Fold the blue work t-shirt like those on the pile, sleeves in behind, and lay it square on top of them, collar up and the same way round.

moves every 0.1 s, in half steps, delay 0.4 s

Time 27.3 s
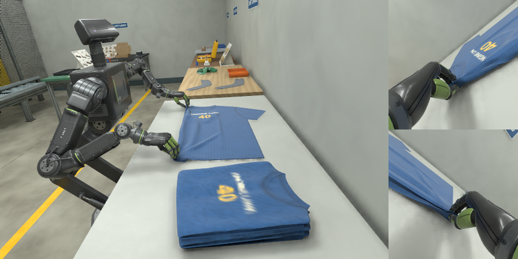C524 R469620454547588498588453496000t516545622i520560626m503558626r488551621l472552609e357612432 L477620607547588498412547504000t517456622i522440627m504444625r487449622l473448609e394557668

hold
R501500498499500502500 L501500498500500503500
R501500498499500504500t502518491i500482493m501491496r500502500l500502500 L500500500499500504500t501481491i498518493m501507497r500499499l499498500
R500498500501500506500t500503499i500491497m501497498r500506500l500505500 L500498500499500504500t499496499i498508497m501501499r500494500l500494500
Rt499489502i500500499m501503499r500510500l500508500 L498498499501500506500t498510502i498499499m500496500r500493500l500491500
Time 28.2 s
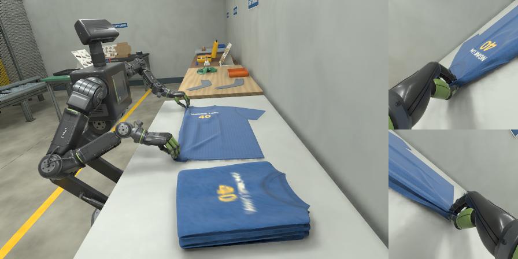C524 R470620454545589498589455496003t516541623i521559626m504559626r488557621l472557609e359612430 L477620607544590497410544504002t517458623i521441626m504442625r487444622l472442609e394557668

R500498500499500507500t500497499i500504500m500504500r500505500l500506500 L498498499501500508500t500504500i500495500m500496500r500495500l500494500
R497500500501500508500t500496500i500505500m500505500r500505500l500505500 L498498499501500508500t500504500i500496500m500496500r500496500l500495500
R497500500501500508500i500504500l500504500 L497498500501500508500t500504500i500496500m500496500r500495500l500496500
R498498499501500508500t500495500i500505500m500505500r500505500l500505500 L497498500500500510500t500504500i500496500m500496500r500495500l500496500
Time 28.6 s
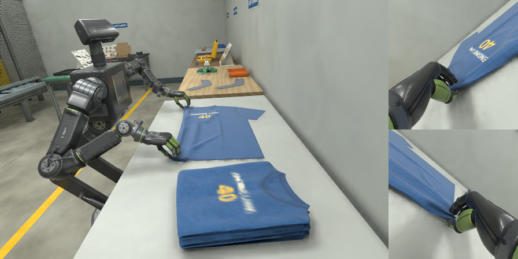C524 R469620454540592498592460496022t515528625i521565625m504565625r488566621l473567609e361610428 L476620608540591498409541504022t515472625i521435625m504435625r487435621l472433609e394556669

R497498500501500508500m500504500 L496498499500500510500t500504500i500496500m500496500r500496500l500496500
R496498499501500508500t501495500i500504500m500505500r500505500l500505500 L496498499501500508500t500505500i500496500m500495500r500496500l500496500
R496498499501500508500t501496500i500504500 L497498500501500508500t500505500i500496500m500495500r500496500l500496500
R496498499500500510500t500496500i500504500m500504500r500504500l500504500e514498493 L497498500501500508500t500504500i500496500m500496500r500496500l500496500
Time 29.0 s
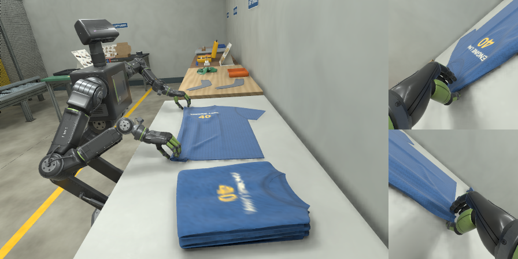C524 R468620454534594499594466496032t514523624i521571625m504571625r488571621l473573610e364609425 L475620608534594498406534504031t515476625i521430625m504430625r487429622l472427609e394555669

R497498500501500511500t500497500m500502500 L497498500500500510500t500503500i500497500l500497500
R497498500500500513500t500497500i500503500m500503500r500503500l500503500 L496496499500500513500t500503500i500497500m500497500r500497500l500497500
R494496501500500513500i500502500 L494496501501500514500m500498500
R493494499501500514500t500497500i500502500m500502500r500502500l500502500 L493494499501500514500t501503500i500497500m500497500r500497500l500497500
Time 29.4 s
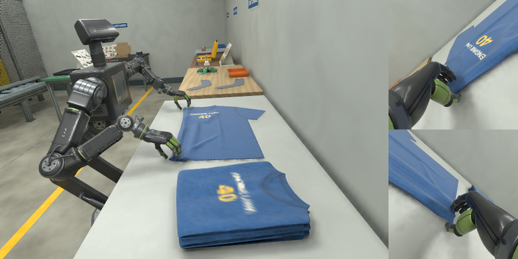C524 R466620454528596499596472496043t515518624i521576625m504576625r488576621l472578610e366608423 L474619608528596499404528505043t515482625i521425626m504424626r487424622l472422609e394555669

R496492499501500514500 L496492499501500514500
R498492499500500513500t500498500i500502500m500502500r500502500l500502500 L498492499500500513500t500502500i500498500r500498500l500498500
R500490500500500510500 L500492500500500510500
R500488500501500508500t500498500i500502500m500502500r500502500l500502500 L502488501501500508500t500502500i500498500m500499500r500499500l500499500
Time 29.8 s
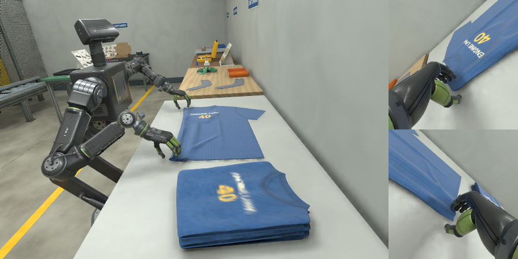C524 R465619455519598499598481496048t515515624i521579625m504579625r487579621l472581610e371605420 L472619608518598499402518505049t515485625i521422625m504421626r487421622l472419609e394555669

R503486500502500507500 L502486501502500507500
R503484500501500506500t500498500i500502500m500501500r500502500 L503484500501500506500t500502500m500498500r500498500l500498500
R504482498499500507500m500501500 L504480498499498507500i500499500
R506478499499500507500t500498500m500502500l500501500 L506478499499500507500i500498500m500498500r500498500
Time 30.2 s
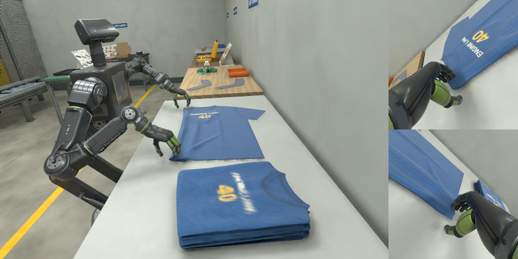C524 R464617454511599499599489496052t515513624i521580625m504581625r487581621l472584610e377602417 L472617608510599499401510505052t515487625i521419625m504420626r487419622l472417609e395555668

R507476501502500507500t500499500i500501500 L507476501501500506500t500501500
R507474501502500507500t500498500i500502500r500502500l500502500 L507474498501500506500t500502500m500498500r500499500l501499500
R508472499501500506500m500501500e535486492 L508472499501500506500i500499500
R510472498501500506500i500501500r500501500e535488495 L508472499501500506500
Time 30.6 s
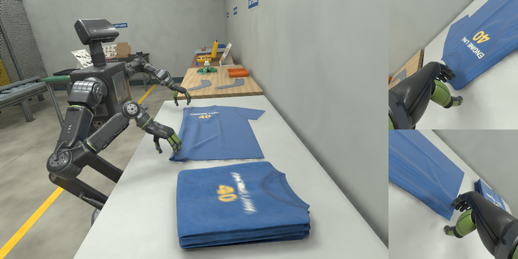C524 R465614454506600499600494496056t515511624i521582625m504582625r487583621l472585610e383599414 L472613608505600499400505505056t515489625i521418625m504418626r487417621l472415609e396556668

R506482499 L506482499501500506500
L503494500
L500498500500500500500
hold
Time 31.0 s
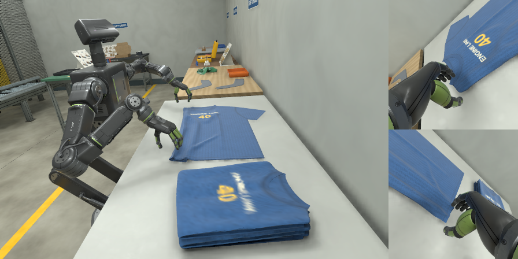C524 R466608454501600500600499496059t515510624i521584625m504584625r487585621l472587610e390596412 L474607608501600500400501505059t515490625i521416625m504416626r487416621l473414609e399557668

hold
hold
R511496499t500501500l501499500 L511498499m500501500
R524494499t500502500i500499500r500499500 L525496497t500499500l500501500
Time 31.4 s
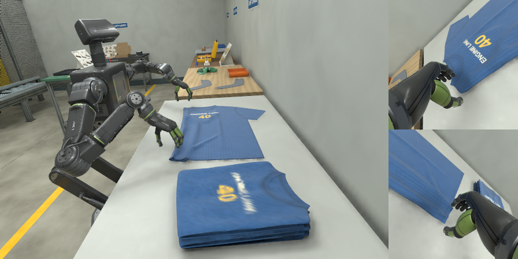C524 R466607454500600500600500496059t515509624i521584625m504584625r487585621l472587610e391595412 L474607608500600500400500505059t515490625i521416625m504416626r487416621l473414609e399558668

R535494498t500501500m500499500 L537494496t500494500i500503500m500502500
R542494499m501500500r500498500l500499500 L541492497t500499500i501500500m500501500r500501500l500501500
R550492499t501505500i500497500m500498500 L548492495t500496500i500503500m500502500
R554492497t500501500i500499500m500500501r500498500l500498500e551506516 L553492495t500499500i500501500m500501500r500502500l500501500
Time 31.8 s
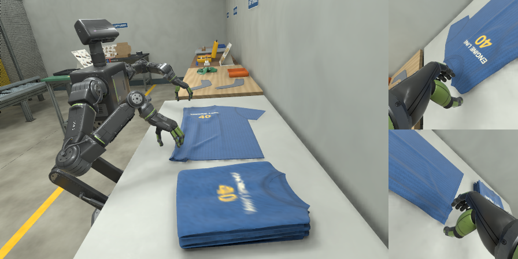C524 R469607454500600500600500496059t515510624i521584625m504584625r487584621l473586610e393595412 L476606607500600500400500505059t515490625i521416625m504416626r487416621l473414609e402560667

R559494497t500505500i500497500m500498500e553510520 L559494494t500501500e548524480
R564494498t500499500i500499500m500499500r500498500e553506523 L563494495t500499500i500501500m500501500r500502500l500502500
R567494498t500504500i500497500m500498500e555502524 L568494496t500500499
R569496497t500500499i500499500m500499500l500499500e552492519 L569498495t500499500
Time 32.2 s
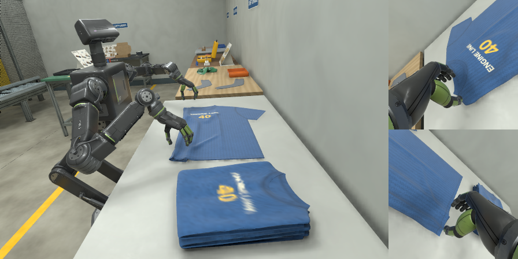C524 R479605454500600500600500496054t515513624i521582625m504583625r487582621l473584610e403595414 L487605606500600500400500505053t515486625i521419626m504418626r487417621l473415609e411567665

R572498497t500499500m500498500 L570500493i500501500m500501500
R573500496t500498500 L572500494
R574504498e549482519 L573504496
R575506497e547478518 L576506495
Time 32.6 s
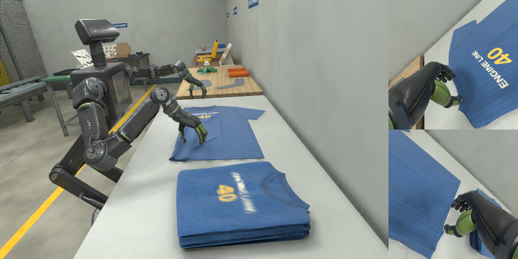C524 R494605454500600500600500496050t515515624i521579625m504581626r487581621l473583610e415595419 L502604605499600500400499505052t515486624i521419626m504419626r487419622l473417609e422571659

R573510496e545482521 L575510494
R571516496e542480521 L572514494
R567518498e539478519 L566518495
R559520497e531478515 L558520496
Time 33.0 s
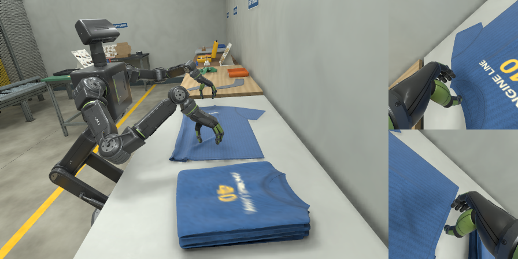C524 R511606453500600500600501496051t515514624i521579625m504580625r487581621l473582610e426591423 L518606604499600500400499505051t515486625i521420626m504420626r487419622l473417609e434575651

R551520498e529484518 L549520497
R542520499 L542520499
R534526499e519496518 L534526499
R528528497e514492511 L527528499500500497500
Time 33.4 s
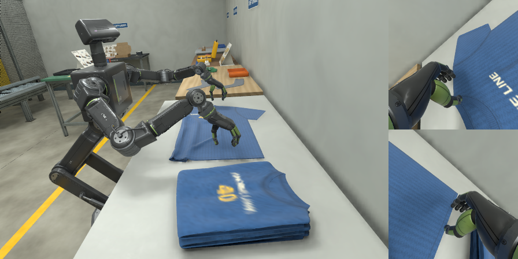C524 R526610452499600500600501496051t515514624i521579625m504580625r487581621l473582610e435587428 L533610603499600500400499505051t515486625i521420626m504420626r487419622l473417609e444577642

R521528496500500497500e511496509 L520526498
R514522499 L513522500
R506512502 L506512502
hold
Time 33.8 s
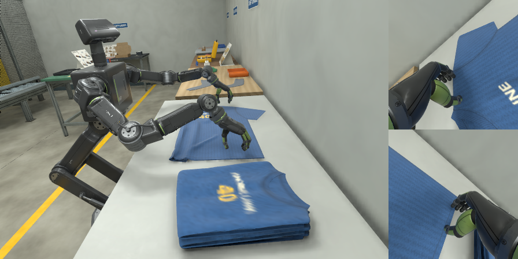C524 R535616452500600500600500496051t515514624i521579625m504580625r487581621l473582610e439585431 L542616603500600500400500505051t515486625i521420626m504420626r487419622l473417609e448578636

hold
hold
hold
hold
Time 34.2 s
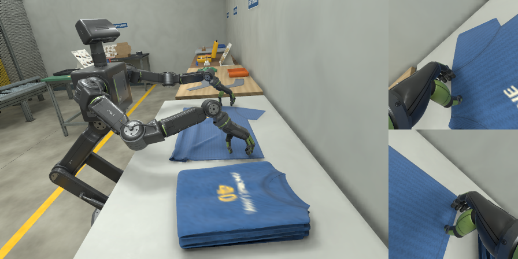C524 R537620452501600500600499496051t515514624i521579625m504580625r487581621l473582610e440585432 L544619603500600500400500505051t515486625i521420626m504420626r487419622l473417609e449579634

R496496499 L497496500
R496494499 L496496499
hold
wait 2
R497500500 L498500499
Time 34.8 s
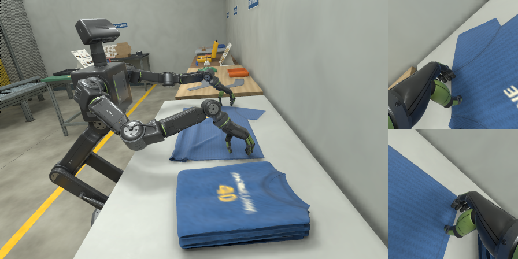C524 R537619452501600500600499496051t515514624i521579625m504580625r487581621l473582610e440585432 L544619603501600500400501505051t515486625i521420626m504420626r487419622l473417609e449579634

R497504500 L497502497
R497508500 L497506497
R497508500 L497508497
R496508502 L495510496
R494508501 L495508496
R496508499 L497506497
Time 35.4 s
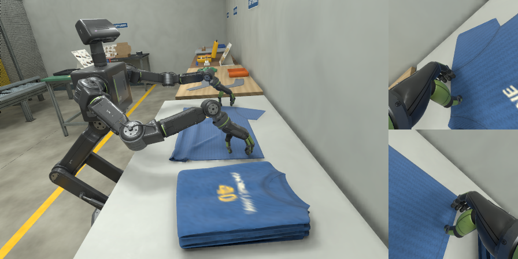C524 R537620452501600500600499496051t515514624i521579625m504580625r487581621l473582610e439585432 L544620602500600500400501505051t515486625i521420626m504420626r487419622l473417609e449580634

R497506500 L497506497
R497502500
hold
hold
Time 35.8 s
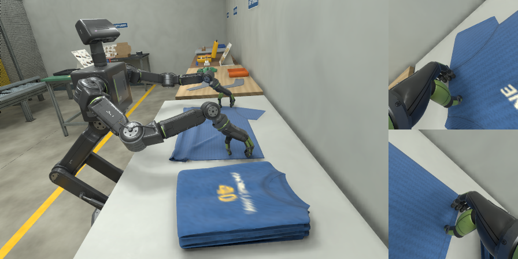C524 R536622452501600500600499496051t515514624i521579625m504580625r487581621l473582610e439586432 L543622602501600500400501505051t515486625i521420626m504420626r487419622l473417609e448581634

Lt501501500
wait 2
R499502502
R497502500t500503500i500498500m500499500r500493500l500494499 Lt501497500i500502500m500501500r500507500l500506500
Rt501509500i500496500m500498500 L494504501t501491499i500505499m500503499
R494502501t501517498i500492499m500495499 L493504499t502483498i500509499m500505499l500505500
R494502501t502524495i500487498m500492498r500497500l500498500 L494502501t502475495i500513498m500508499r500503500l500503500
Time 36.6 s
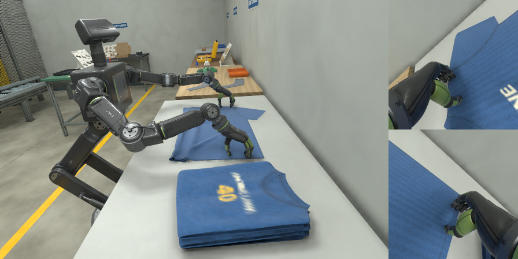C524 R536623452501600500600499496051t515514624i521579625m504580625r487581621l473582610e439586432 L543622601501600500400501505051t514486624i521420625m504420625r487419622l473417609e448581634

R494502501t502522494i500487497m500491498r500496500l500496500 L494502501t502477494i500513498m500508499r500504500l500504500
R494500498t500510498i500492499m500494500r500495500l500494500 L493502502t501489497m500507499r500506500l500506500
R493498499t499499502i500498501m500496501r500494500l500494500 L493500502t500501501i500503500m500504500r500507500l500507500
Rt499494503r500494500l500494500 L493500502t499507503i500500501m500502501r500506500l500506500
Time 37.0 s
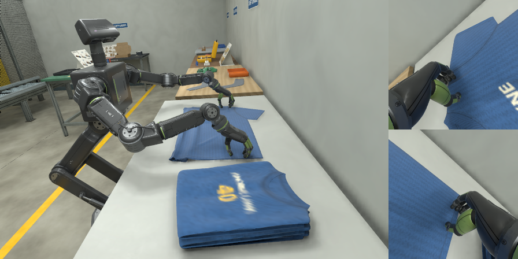C524 R535623452501600500600499496028t516530622i521571624m504574624r487573621l473576609e438587432 L542622601501600499400501505028t516470622i521429624m504426624r487426622l473424609e448581634

R494498501t499494502i500501501r500497500l500497500 L494500501t499507503r500503500l500503500
R493500499t499492502i500503501m500501501r500501500l500501500 L494500501t499508502i500497501m500499501r500499500l500499500
Rt499491502i500504501r500503500l500503500 L492500501t499509502i500497501r500497500l500497500
R494500501t499491502r500504500l500504500 Lt499509502i500496501r500496500l500496500
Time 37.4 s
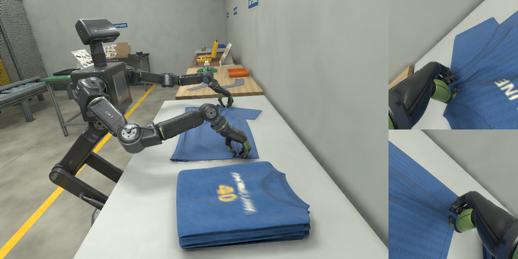C524 R535623452501600500600499496014t516537622i521564624m504568624r487566621l473569609e438587431 L542622601501600499400501505013t516462621i521436624m504433624r487434622l473432609e447581635

R494500501t500495502i500501501m500499501r500501500l500501500 L494502501t500501501i500499501r500503500l500503500
R494502501t500496501r500499500l500499500 L494502501t501494499i500502500m500501500
R494502501t500503500i500498500m500499500r500494500l500494500 L493502502t501487497i500506499m500503500
R493502499t501511497i500493498m500496498r500493500l500493500 L493502502t502481494i500510497m500505499r500502500l500502500
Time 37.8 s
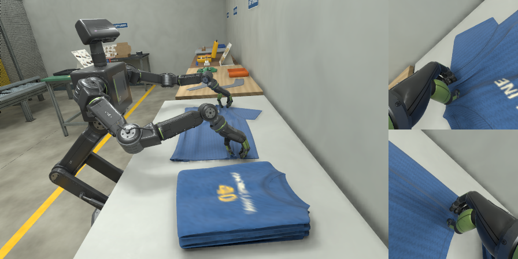C524 R534623452501600500600499496024t515529624i521567625m504568625r487568621l473570609e437587430 L541622601501600499400501505025t515472624i521433625m504432625r487432622l472430609e447581636

R493502499t502518495i500490497m500495498 L493502502t502479492i499512496m500506498
R494502501t502519493i500490497m500494498 L493502499m500505498r500502500l500502500
R494500501t502521491i499489496m500494498 L493500499t501487495i499510498m500505499r500502500l500502500
R494498501m500495499r500499500l500499500 Li500510497r500502500l500502500
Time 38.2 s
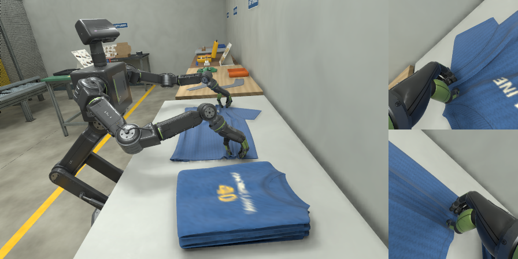C524 R533623452501600500600499496019t515531624i521565625m504567625r487564621l472566609e436587430 L540622601501600499400501505009t516460621i521438624m504435624r487436622l472434610e446582636

R494498501t502518492i499488496m500495499r500498500l500498500 L493500502t502484493i500513496m500505499r500503500l500502500
R494498501t502519491i500486496m500494499r500498500l500498500 Lt502482491i500515495m500506498r500503500l500503500
R494498501t503520490i500485495m500494498r500497500l500497500 L494502501m501507498r500503500
R494500501i499484494m500493498 L494502501t502482490i499516494l500503500
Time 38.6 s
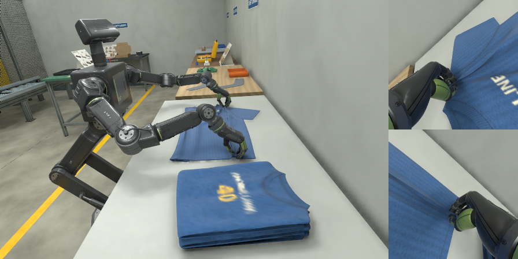C524 R532623452501600500600499496002t516544620i520560624m504561623r488561621l473563609e436587429 L539622601501600500400501505000t516454620i520439624m504439623r487438622l472437610e446582637

R494500501t502521490i499483494r500497500l500498500 L493502502t502481490i499517494r500502500
R494500501l500498500 L493502502m500507498
R494500501t503522489m501493497 L493502502
R494500501i499482493m501492497r500498500l500498500 L494502501t502480490r500501500l500501500
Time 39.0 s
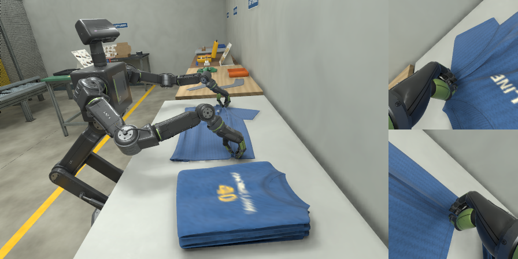C524 R531623452501600500600499496001t516544621i521561625m504560624r487558621l472560609e435587429 L538622601501600499400501505000t517453620i521439625m505440624r487442622l472440610e445582638

L494502501i499518493m500507497r500502500
Lt502479489l500502500
Rt502523488i499481493 Lm500508497
Li500519493
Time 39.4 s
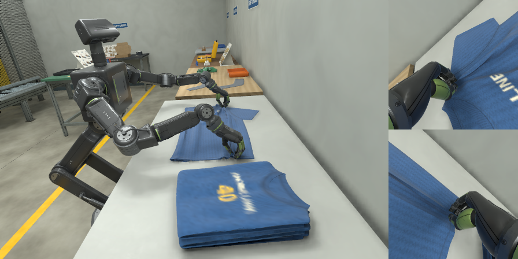C524 R530623452501600500600499496001t517544621i521561625m504559624r487556622l472558609e434588428 L538622601501600499400501505000t517453620i521439625m504441624r487443622l472441610e445582638

Rm500492497
Rr500499500l500499500 Lr500501500
Lt502478489
Rt502524488i498481493 Li499519493
hold
R496496502m500491497r500499500 L497498500t502478488m501509496r500501500l501501500
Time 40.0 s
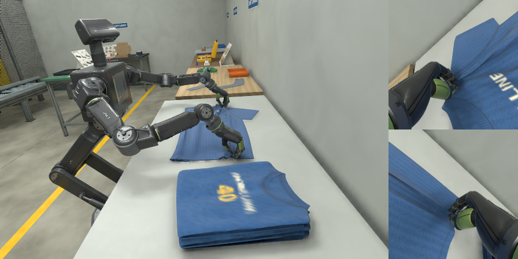C524 R530623452501600500600499496000t517544621i522560625m504559625r487554622l472556609e434588428 L537622602501600499400501505000t517453621i521439625m504442625r487446622l472443610e444582638

R494488501i498480492l500499500 L496492502i499520492
R493478499t502525487 L493482502
R492468501500500500500i499479492m501491496r500499500 L492470501
R487464500499500502500 L489464501
R486462499500500503500r500499500 L486462501500500503500
R483462502500500503500t503526487r500499500l500499500 L483462502
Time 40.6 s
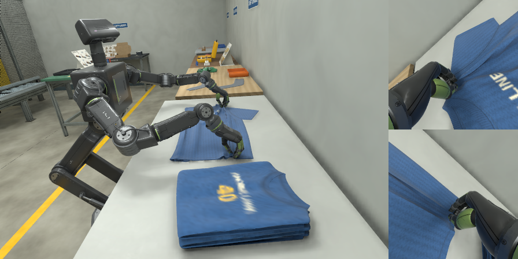C524 R530622452501600500600499496000t516544622i520561626m503558625r487554622l472555609e434587427 L537621602500600500400500505000t517453621i522439626m504442625r487446622l473444610e444581639

R480462502500500503500 L479462501500500503500
R476462501500500503500i498479491r500499500 L476464501500500503500
R474464500499500504500i498478491m500490495r500498500e499492494 L476464501499500504500
R476466501501500506500t503526486 L476466501499500504500
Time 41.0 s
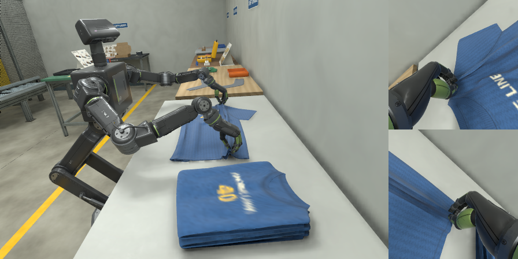C524 R527614452500600500600500495000t517544622i522560626m504558625r487553622l472555609e434584425 L534614602499600500400499505000t517453621i522439626m504442625r487447622l473444609e444579641

R476470501l500499500 L476470501500500503500e497482510
R477474499 L476474501500500503500
R479480501500500503500 L477478502500500503500
R485486503 L486484501
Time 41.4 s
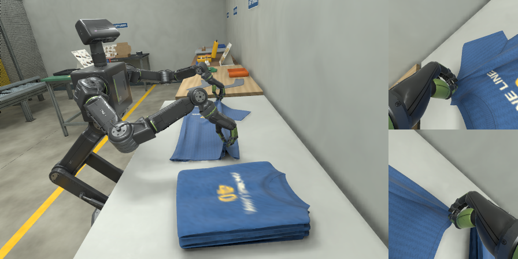C524 R522607452497600500600503496000t517545622i523560626m504558625r487552622l472554609e433582424 L530607602497600500400497505000t517453621i522439626m504442625r487447622l473444609e443576643

L494492501
hold
R498498499
L497498500
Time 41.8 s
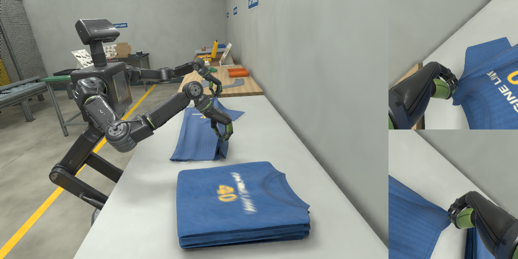C524 R518602452495600500600505495000t517544622i523560626m503558625r487551622l472553609e432580422 L525602602495600500400495505000t517453621i522439626m504442625r487447622l473444609e441573645

hold
hold
hold
hold
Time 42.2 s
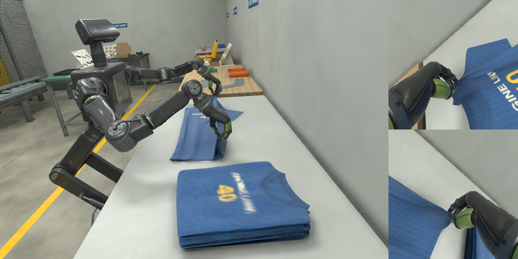C524 R518602452495600500600505495000t517544622i523560626m503558625r487551622l472553609e432580422 L525602602495600500400495505000t517453621i522439626m504442625r487447622l473444609e441573645

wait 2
R492490501 L492490501
R484484500 L484482500
R479476501 L479476501
R473472501 L473472501502500501500
R469468503 L470468502
R466466501 L467466502
R462464502500500503500 L462464502499500502500
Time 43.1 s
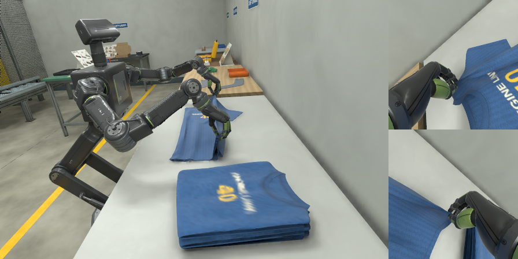C524 R516600452495600500600505495000t517544622i523560626m503558625r487551622l472553609e431579420 L523600602495600500400495505000t517453621i522439626m504442625r487447622l473444609e440573647

R458460501 L458460501
R455458502 L455460502
R452460502e488492490 L453460503
R451462503e488492490 L449460502500500503500
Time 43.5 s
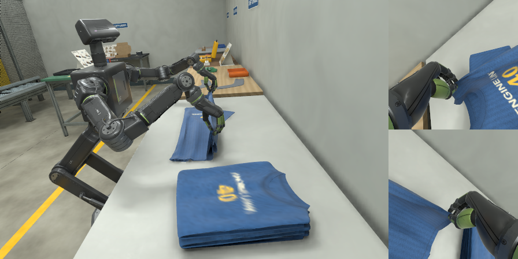C524 R509594453495600500600505495000t517544622i523560626m503558625r487551622l472553609e428576417 L516593603495600500400495505000t517453621i522439626m504442625r487447622l473444609e438570650

R449464502500500503500 L449460502
R448462501 L449462502
R446462503e477464478 L446464503
R445466504e474466478 L445466504500500503500e479482516
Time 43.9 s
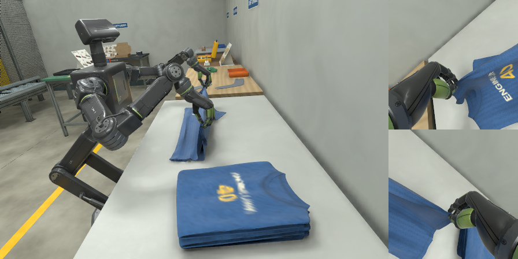C524 R499585453494600500600506495000t517545622i523559626m503558625r487551622l472553609e425574414 L507585603494600500400494505000t517453621i522439626m504442625r487447622l473444609e434567653

R446468503e476476483 L446466503
R449468502e476474485 L449468502
R449472502500500503500e476472485 L449472502
R452474502e475472487 L453474503499500502500
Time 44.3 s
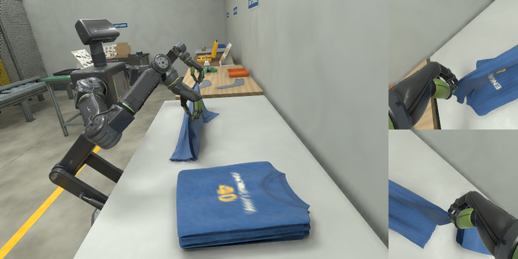C524 R488577454493600500600507495000t517545622i523559626m503558625r487551622l472553609e420568410 L495577604493600500400493505000t517453621i522439626m504442625r487447622l473444609e429563657

R455478502 L456478503
R460480501 L460480501
R465484502e482484493 L463484501500500503500
R470486502e482484493 L470486502
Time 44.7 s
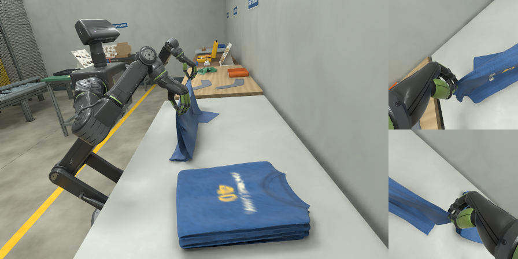C524 R477571454492600500600508495000t517545622i523559626m503558625r487551622l472553609e414562407 L484571604493600500400493504000t517453621i522439626m504442625r487447622l473444609e425560660

R477490502e484482495 L477490502
R487494500 L487492503
hold
R500498500500500503500
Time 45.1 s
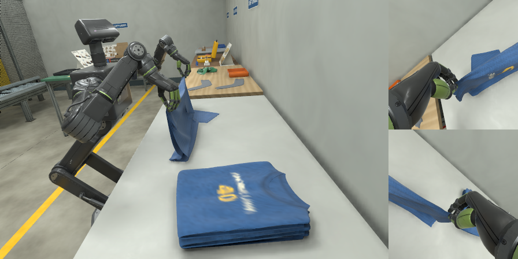C524 R469568455492600500600508495000t517545622i523559626m503558625r487551622l472553609e409559405 L476567605492600500400492505000t517453621i522439626m504442625r487447622l473444609e422558661

hold
hold
hold
L498498499
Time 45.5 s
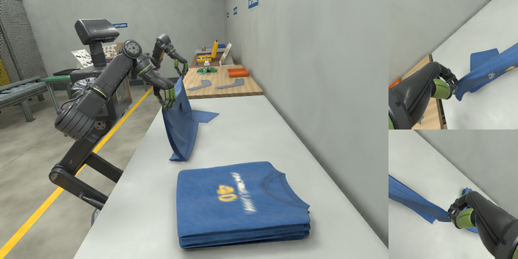C524 R467567455492600500600508495000t517545622i523559626m503558625r487551622l472553609e408558404 L474566605491600500400491504000t517453621i522439626m504442625r487447622l473444609e421557662

hold
hold
hold
hold
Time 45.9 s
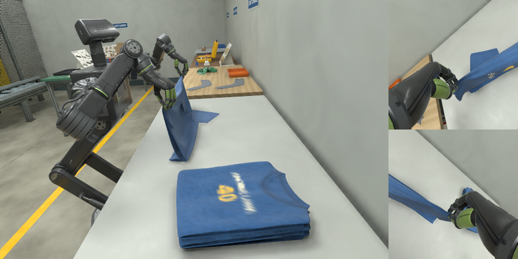C524 R467567455491600500599509495000t517545622i523559626m503558625r487551622l472553609e409558404 L474566605491600500400491505000t517453621i522439626m504442625r487447622l473444609e421558662

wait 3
R506498499 L507498501
R514498499 L516498500500500503500
R520498498500500503500 L518500500
R521500499 L521500499500500503500
R523500501500500503500 L521500499500500503500
